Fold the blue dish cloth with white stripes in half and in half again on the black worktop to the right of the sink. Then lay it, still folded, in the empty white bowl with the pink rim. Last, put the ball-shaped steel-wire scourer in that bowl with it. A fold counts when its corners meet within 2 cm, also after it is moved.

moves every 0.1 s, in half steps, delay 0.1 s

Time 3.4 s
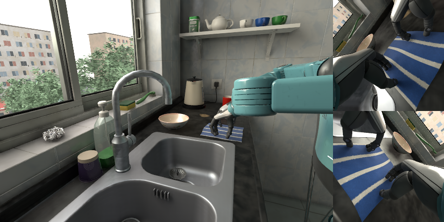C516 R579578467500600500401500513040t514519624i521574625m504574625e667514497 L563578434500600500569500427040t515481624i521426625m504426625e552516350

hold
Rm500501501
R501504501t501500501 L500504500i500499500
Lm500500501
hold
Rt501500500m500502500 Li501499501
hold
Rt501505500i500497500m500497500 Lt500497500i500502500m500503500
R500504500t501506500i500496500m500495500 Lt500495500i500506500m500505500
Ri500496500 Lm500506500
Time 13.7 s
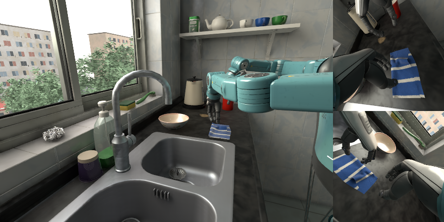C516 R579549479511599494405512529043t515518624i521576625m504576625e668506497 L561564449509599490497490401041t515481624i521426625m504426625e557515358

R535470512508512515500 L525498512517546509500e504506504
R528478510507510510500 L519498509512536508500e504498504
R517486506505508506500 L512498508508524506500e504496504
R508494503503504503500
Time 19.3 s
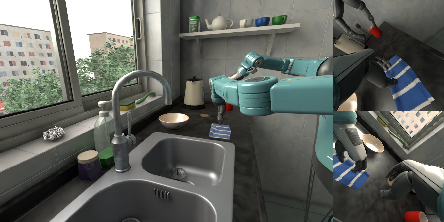C516 R586543482500600501408500538043t515518624i521576625m504576625e678506496 L567567452500600499465499406040t515481625i521426626m504426625e559517360

L497532503500504500500
L499540501
L500538500
L500534500
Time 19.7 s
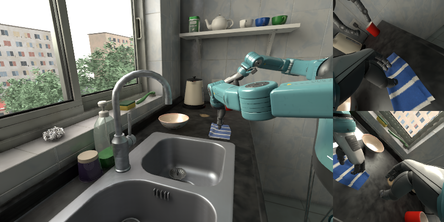C516 R586543482500600501408500538043t515518624i521576625m504576625e678506496 L567575453500600499463499407040t515481625i521426626m504426625e561522361

L501530501
L500518500
hold
Lt500500499i500499500
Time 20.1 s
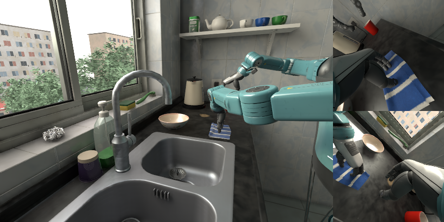C516 R586543482500600501408500538043t515518624i521576625m504576625e678505496 L567578453500600500463500407040t515481624i521427625m504426625e562524361

hold
Lt500496499i500503500m500502500
L499506499t500495500i500505500m500505500
hold
Lt500497500i500505500m500505500
Lt500496500i500505500m500505500
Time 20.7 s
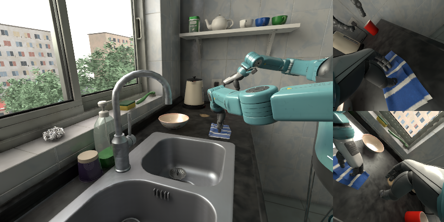C516 R586543482500600501408500538043t515518624i521576625m504576625e678506496 L567578453500600500463500407032t515477624i521430625m504431625e562524361

Li500505500
Lt500496500i500505500m500504500
Lt500496500i500505500m500504500
Lt500496500i500505500m500504500
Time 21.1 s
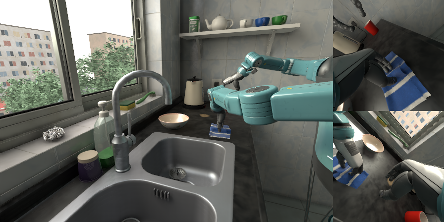C516 R586543482500600501408500538043t515518624i521576625m504576625e678506496 L567578453500600500463500407023t515474624i521436625m504436625e562524361

Lt500496500i500505500m500504500
Lt500496500i500505500m500504500
Lt500496500i500505500m500504500
Lt500496500i500505500m500504500
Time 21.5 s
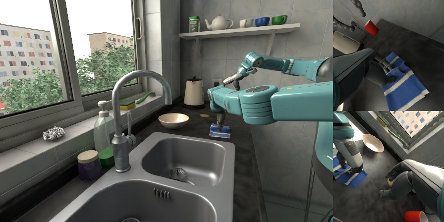C516 R586543482500600501408500538043t515518624i521576625m504576625e678506496 L567578453500600500463500407014t515470624i521442625m504441625e562524361

L499504499t500495500i500505500m500504500
Lt500495500i500505500m500504500
L499506499t500495500i500505500m500505500
Lt500495500i500506499m500505500
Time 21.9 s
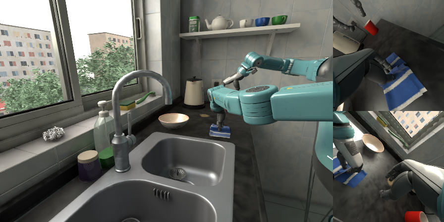C516 R586543482500600501408500538043t515518624i521576625m504576625e678506496 L567578453500600500463500407004t515465624i521447626m504445625e562524361

Lt500495500i500506499m500505500
Lt500493499m500505500
Lt500496499i499503499m500501500
L499506499t501490497i499506497m501503498
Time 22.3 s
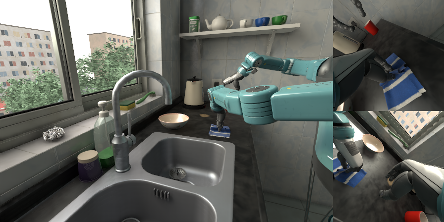C516 R586543482500600501408500538043t515518624i521576625m504576625e678506496 L567578453500600500463499407000t515465626i522450626m504449626e562524361

Lt501485495i499510496m501504497
Lt502482494i499512495m501506497
hold
hold
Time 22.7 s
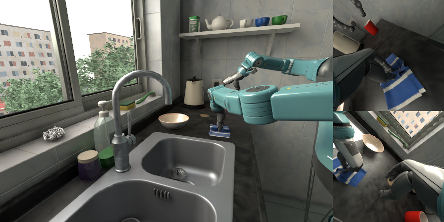C516 R586543482500600501408500538043t515518624i521576625m504576625e678506496 L567578453500600499463499407000t515465625i523452625m505451625e562524361

L499484499
L499468499i497509496
L499450499
L500438497501500499500
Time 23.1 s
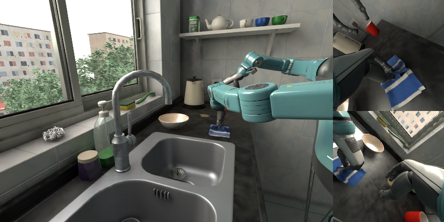C516 R586543482500600501408500538043t515518624i521576625m504576625e678506496 L567572453500600499463499407000t514465625i522452625m505452625e561521360

L499432499e489458497
L500436500e492450500
L500446500e494458500
L500462500e497474500
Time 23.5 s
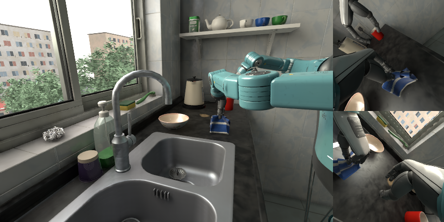C516 R586543482500600501408500538043t515518624i521576625m504576625e678506496 L567558452500600500463500407000t514465625i522452625m505452625e559512360

L500478500
hold
L500500500
hold
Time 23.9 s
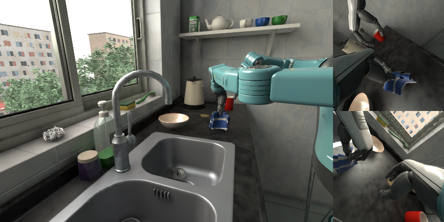C516 R586543482500600501408500538043t515518624i521576625m504576625e678506496 L567556452500600500464500407000t514465625i522452625m505452625e559510360

hold
hold
hold
hold
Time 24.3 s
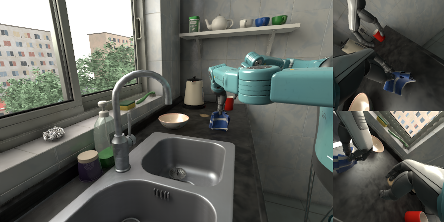C516 R586543482500600501408500538043t515518624i521576625m504576625e678506496 L567556452500600500463500407000t514465625i522452625m505452625e559510360

hold
hold
hold
hold
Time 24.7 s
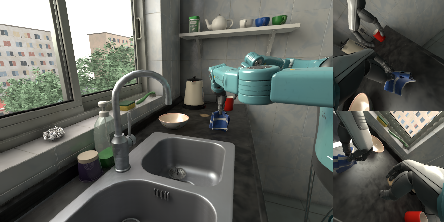C516 R586543482500600501408500538043t515518624i521576625m504576625e678506496 L567556452500600500463500407000t514465625i522452625m505452625e559510360

hold
hold
hold
hold
L493500507510490502500
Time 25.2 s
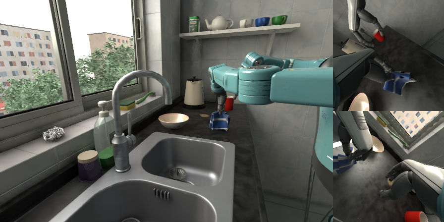C516 R586543482500600501408500538043t515518624i521576625m504576625e678506496 L567556452500600500463500407000t514465625i522452625m505452625e559510360

L485500516518478502500
R500500500 L476500524527466503500
L473498530534460504500
L474498531537456505500
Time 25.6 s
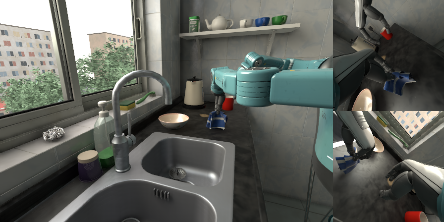C516 R586543482500600501408500538043t515518624i521576625m504576625e678506496 L563556457497599515482514403000t513465625i522452625m505452625e554511355

L474500531537456505500
L474500531537456505500
L474500534537456505500
L474498534539456505500
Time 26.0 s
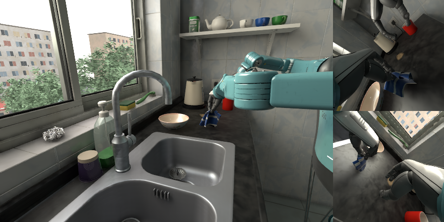C516 R586543482500600501408500538043t515518624i521576625m504576625e678506496 L557555465485592537511539409000t513464625i522452625m505451625e554518353

L476500533539454505500
L478504526537454505500e544572525
L485508519534458504500e545554526
L499520501522472504500e531544510
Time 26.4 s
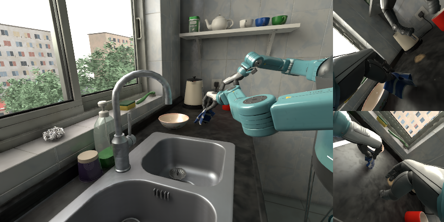C516 R586543482500600501408500538043t515518624i521576625m504576625e678505496 L552555472468579553537562430000t513464625i522452625m505451625e563533357

L511536482
L519538464
L528534456501500501500
L532532452
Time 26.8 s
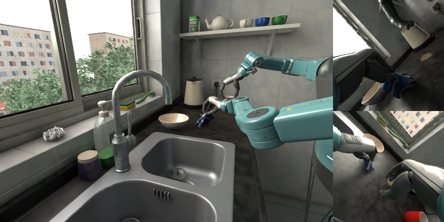C516 R586543482500600501408500538043t515518624i521576625m504576625e678506496 L554562467463574556541567438000t513464625i522453625m505451625e563541353

L532530452
L530530453
L533530453
L533532453
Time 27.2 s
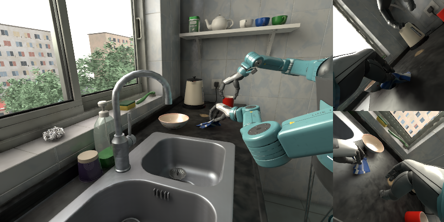C516 R586543482500600501408500538043t515518624i521576625m504576625e678506496 L561568457463574556541567439000t513464625i522453625m505451625e563549345

L529530455
L524528461
L521522470
L512512484
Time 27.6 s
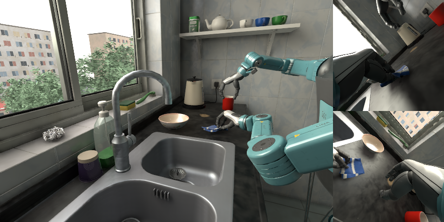C516 R586543482500600501408500538043t515518624i521576625m504576625e678506496 L567574448463574556541567438000t513464625i522453625m505451625e564554338

hold
L500502500
hold
Lm500503498
Lt503491497i499500500m499496500
Lt503506499i500485502m499483501
